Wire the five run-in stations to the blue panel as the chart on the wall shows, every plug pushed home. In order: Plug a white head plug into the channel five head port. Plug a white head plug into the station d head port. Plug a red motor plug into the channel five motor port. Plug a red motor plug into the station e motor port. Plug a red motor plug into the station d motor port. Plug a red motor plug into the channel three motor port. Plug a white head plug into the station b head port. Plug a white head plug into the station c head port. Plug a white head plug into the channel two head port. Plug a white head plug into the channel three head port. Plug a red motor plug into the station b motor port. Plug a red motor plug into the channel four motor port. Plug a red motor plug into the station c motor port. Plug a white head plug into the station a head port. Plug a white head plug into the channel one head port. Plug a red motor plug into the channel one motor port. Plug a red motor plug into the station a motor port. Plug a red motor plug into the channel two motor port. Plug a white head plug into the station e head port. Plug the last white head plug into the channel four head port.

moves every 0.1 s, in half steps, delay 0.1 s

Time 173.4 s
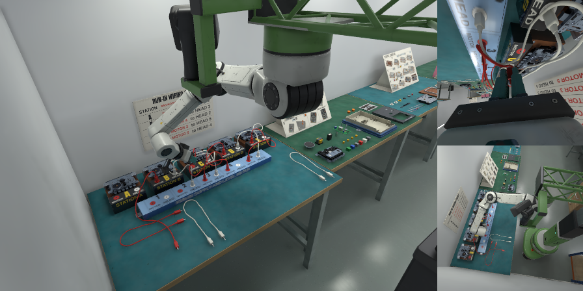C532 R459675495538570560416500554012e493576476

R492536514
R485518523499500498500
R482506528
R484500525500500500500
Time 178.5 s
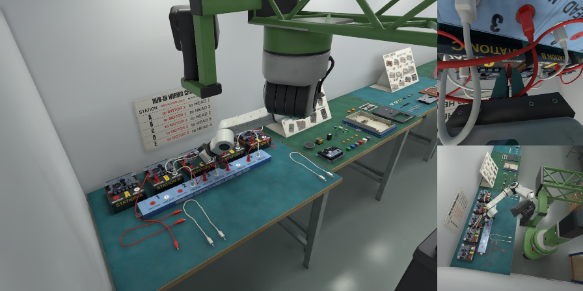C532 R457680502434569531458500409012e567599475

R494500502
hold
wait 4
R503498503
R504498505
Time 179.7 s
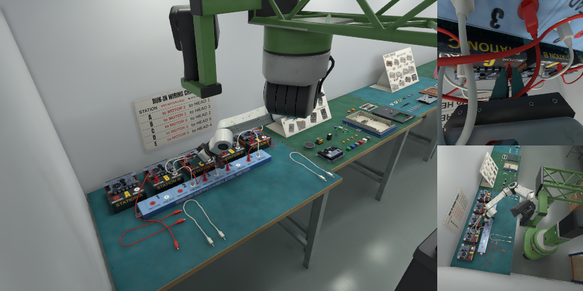C532 R456681503434569531458500409012e566598475

R500508500
hold
hold
hold
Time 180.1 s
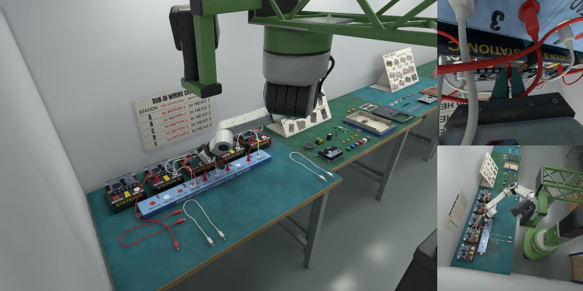C532 R456681503434569531458500409012e566599475

hold
R501510502
R499516503
R497520503499500496500
R497524503499500492500
R497522503496500489500
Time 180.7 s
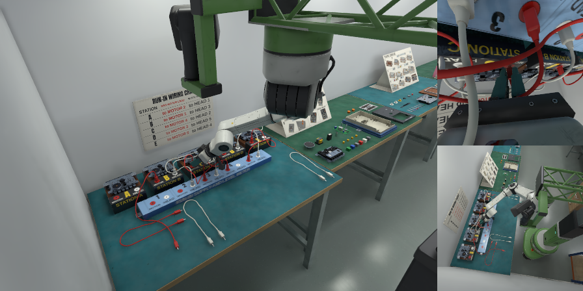C532 R456682503434569530458499409012e564598476

R497516503497502491500
R501516502502502499500
R503514501506500511500
R504508500
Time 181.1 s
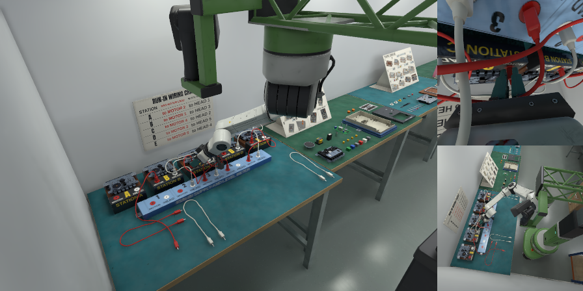C532 R456683503434569531458500409012e565600475

R504502499499500496500
R504502499
hold
hold
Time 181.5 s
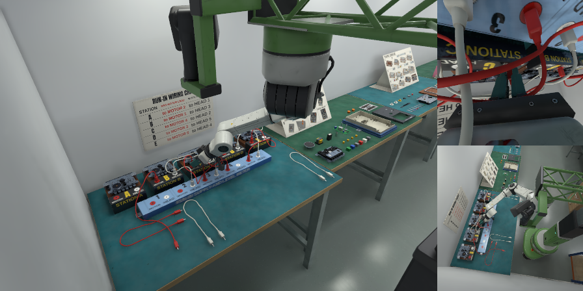C532 R456683503433568530458500409012e565599475

R504502499499502498514
hold
hold
hold
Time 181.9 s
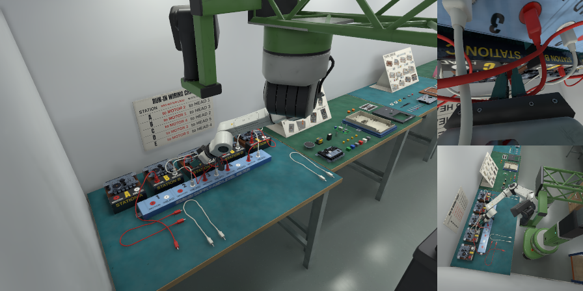C532 R456683503434568531457500409016e565600475

hold
R500498500
R502496499
R506492498
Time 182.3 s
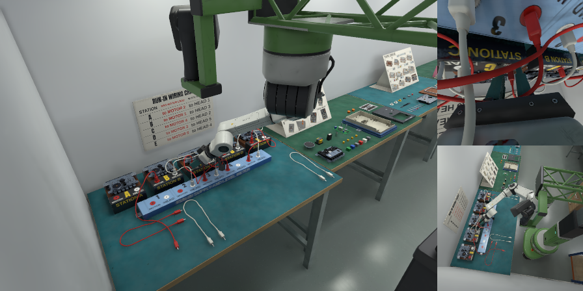C532 R457683503434569531457500410026e566599475

R514480493
R527462488
R542444480
R553430476
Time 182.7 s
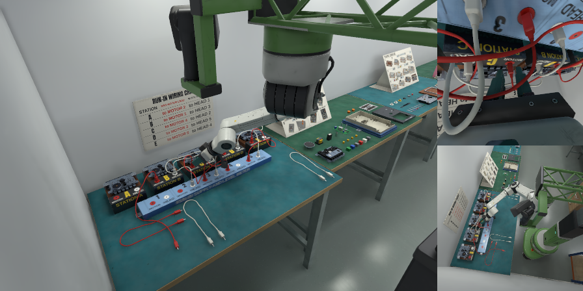C532 R462675501434569531457500410026e574596474

R555426469499500498500
R549430461498500494500e560460484
R533446445493504486500
R514466422486510473500
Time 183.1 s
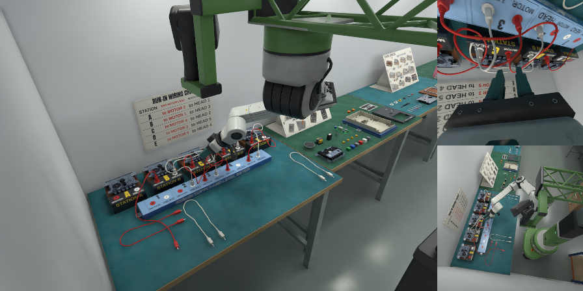C532 R472661492438573530456500410026e586588471

R498482401480512463500
R486492386476514458500
R479498378472516453500e378524545
R477502374469518452500
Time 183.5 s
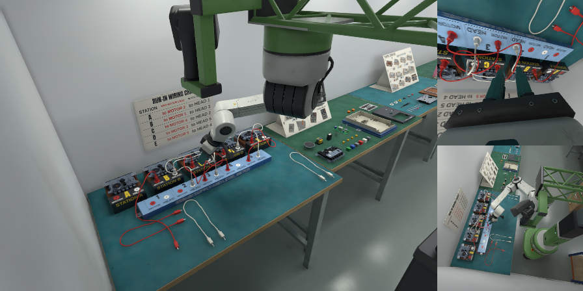C532 R470659469465591521447499415026e570590478

R479502373470518453500
R480500375468518454500
R477500374466516455500e363542493
R477502374463516456500e376550475
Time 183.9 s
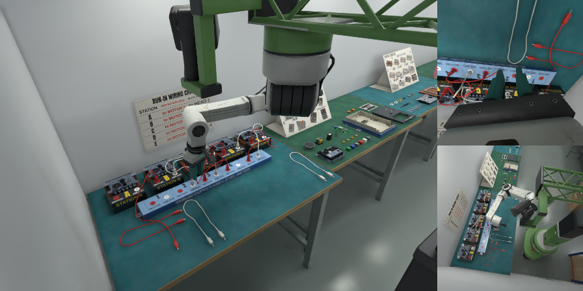C532 R466659443499600501436500423026e540597480

R480510382463516458500e395554464
R482524392462518461500
R484548406460518461500
R487574424461516463500
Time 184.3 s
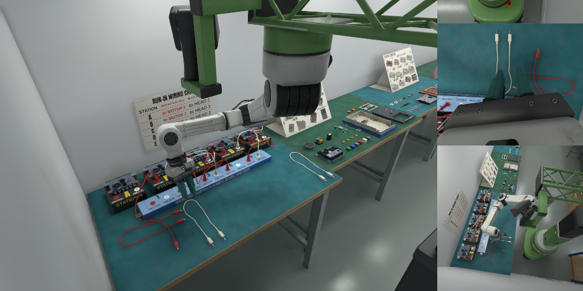C532 R462664420527592472427500432026e521609471

R489592436460516466500
R492598443461516470500e472566429
R494586455468514476500
R496564467477510483500
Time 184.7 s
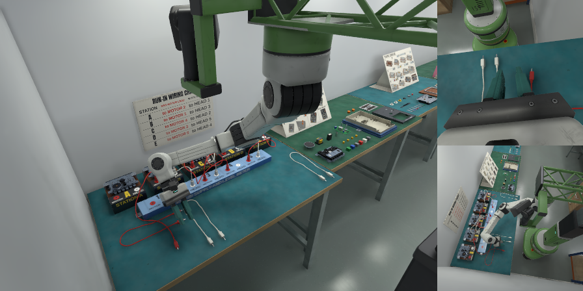C532 R460684408542572445420500440026e514622457

R498538482486506490500
R497518492492504496500
hold
hold
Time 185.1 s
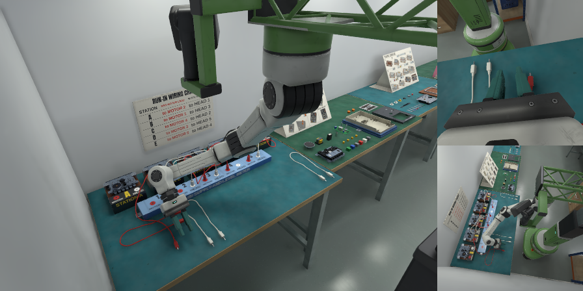C532 R459689405543566438418500443026e512624454

hold
hold
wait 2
R506500498
R515502499
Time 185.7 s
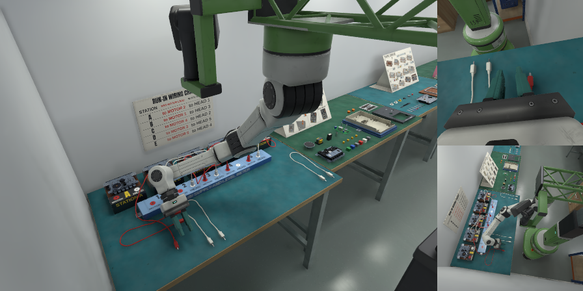C532 R460689405543566438418500443026e512624454

R533506498499502498500
R552510498
R569514496497504499500
R575518496497504499500
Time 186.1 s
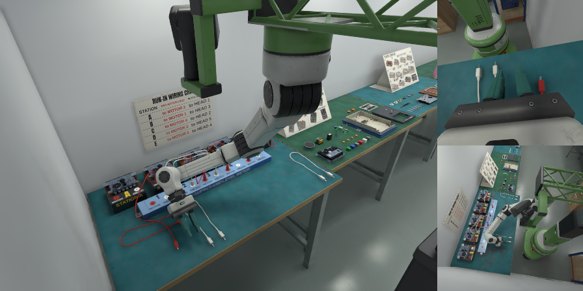C532 R470691405542565437417500444026e523627454

R563522496497504499500
R542526497
R522526501499500498500
R509524501
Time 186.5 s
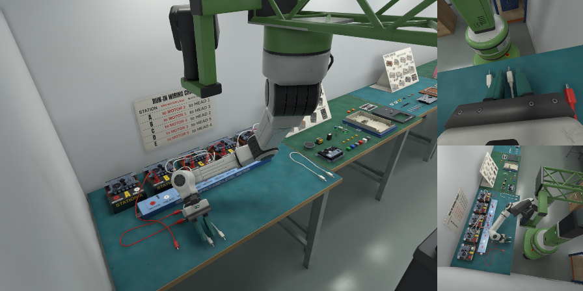C532 R480696404541564435416500446026e532629453

R502516499e498508490
R500508500
hold
R500500500
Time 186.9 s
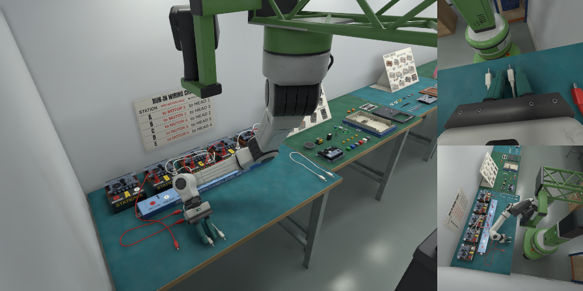C532 R480699404541564436416500446026e532630452

hold
hold
hold
R500500500500500500474
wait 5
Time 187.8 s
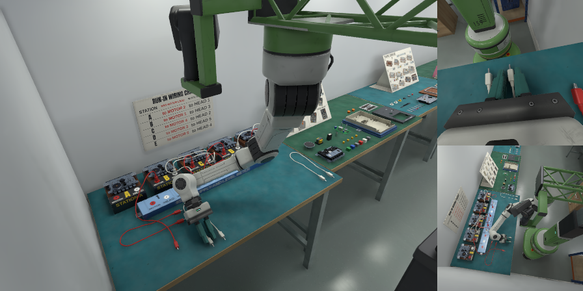C532 R480699404541564435416500446013e532630452

hold
hold
R500498500
R500494500
R498478501
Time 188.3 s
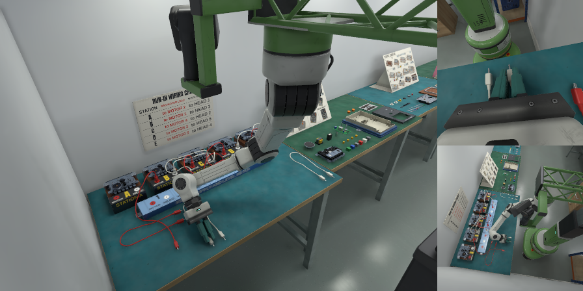C532 R480698404541564436416500446012e532630452

R495458504505502502500
R487438511514504508500
R473418519522506513500e517472534
R459410528530508519500e506466540
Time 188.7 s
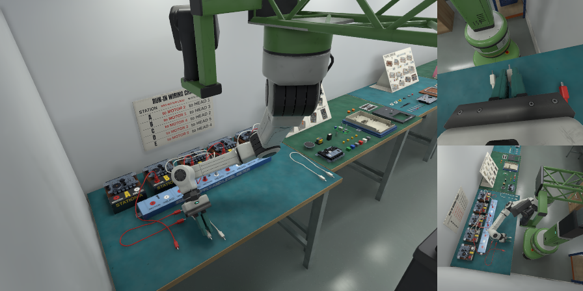C532 R477686407536572441414500448012e535626458

R447414536538508522500e489460545
R432432546541510523500e468456541
R417458554542510523500e453456534
R408480562544510522500e442458528
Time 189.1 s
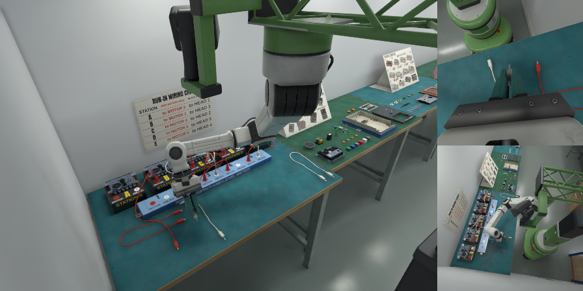C532 R463672416519591464411501454012e529617466

R401494566544510522500e435462522
R396498570544512522500e433462514
R397500572546512521500e431462508
R397500572548510521500e426462502
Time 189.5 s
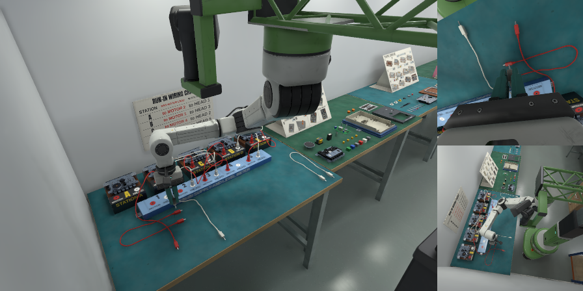C532 R441671431503600495407501462012e514609470

R397500572548510521500e423464494
R397500572547510519500e420464487
R398500571549510516500e417468477
R400502571549510516500e415472467
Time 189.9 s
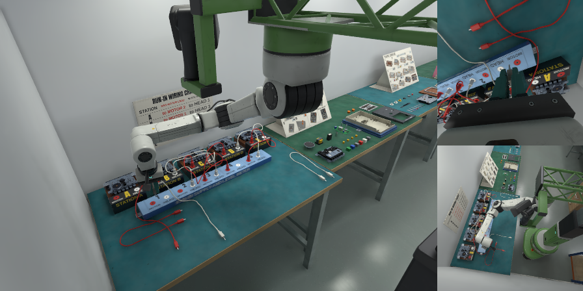C532 R419671446491595529405501469012e497601467

R401506568549510516500e409464461
R413512564543508514500e407454455
R431522555535506508500e416458450
R454528543524504506500e437472455
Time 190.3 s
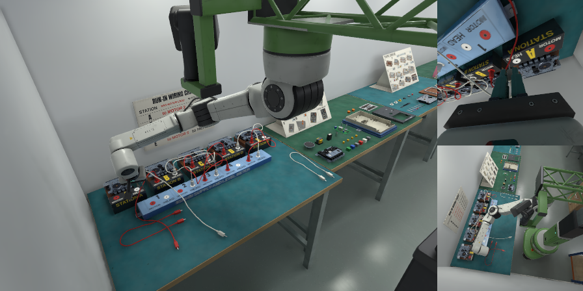C532 R400673459486581558403500476012e478592458

R476532528514502503500e464492466
R492524518
R499516509
R501508504
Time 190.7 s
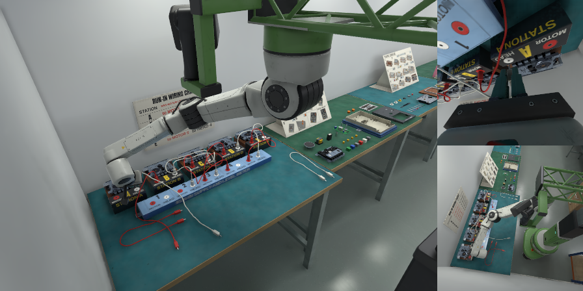C532 R397678463485577562403500477012e473592453

hold
hold
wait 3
R498504501
R499510503
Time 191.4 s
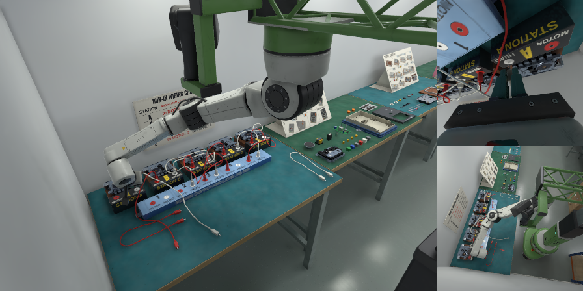C532 R397679463485577562403500477012e473592452

R499514503
R500516500
R500518500
R500520500e495502491
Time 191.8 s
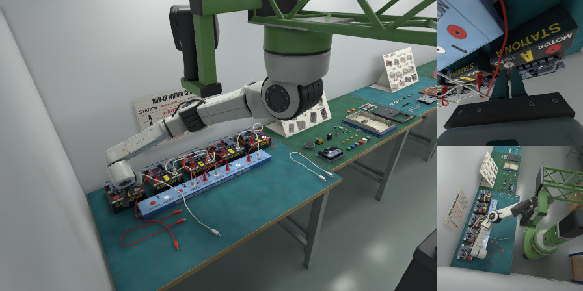C532 R397681464485576563403500477012e473594450

R501522502496500500500e493500492
R500522504e495500493
R500520504496500500500
hold
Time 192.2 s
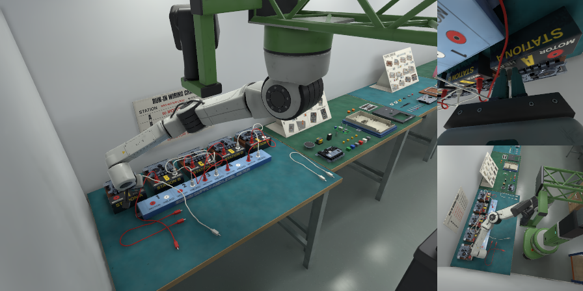C532 R397684464486577562403500477012e471593449

R501508502498500501500
R500502500501498502500
hold
R500502500500500500500
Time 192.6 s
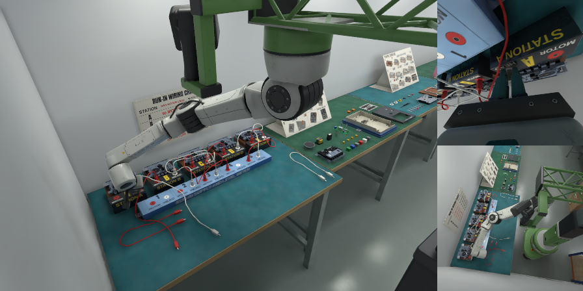C532 R397684464485577562403500477012e471593450

hold
hold
R500502500500500500514
hold
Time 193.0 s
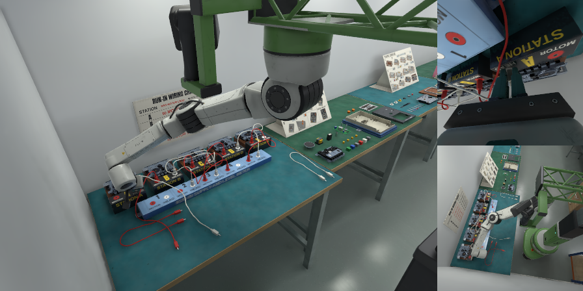C532 R397684464485576563403500477012e471593449

hold
hold
hold
hold
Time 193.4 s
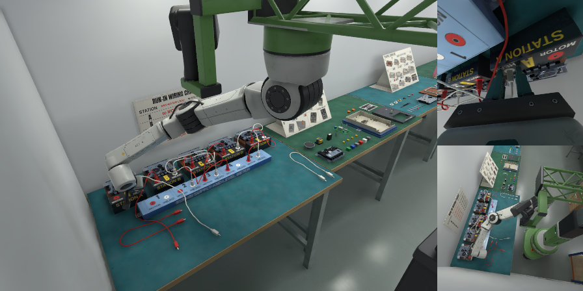C532 R396684464485577563403500477026e471593449

R501496497
R502492495
R505478485
R508460469
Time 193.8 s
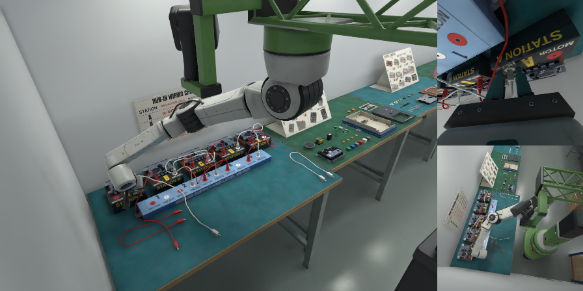C532 R397682462485577563403500477026e471592450

R511444453
R517434443497498499500
R531440444490496497500
R549458452481492494500
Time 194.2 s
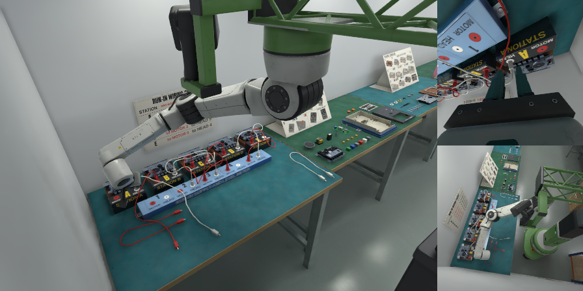C532 R401670451484578560403500475026e472585456

R569486462471488490500
R588508472461484487500
R600524476453480483500e601520572
R606528476450478480500e611528564
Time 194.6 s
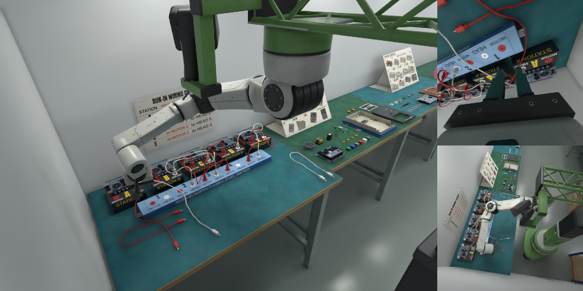C532 R418670445487592536407500464026e488585470

R608528475449478478500
R606528476451478476500
R606530476452478473500
R606530476454478472500
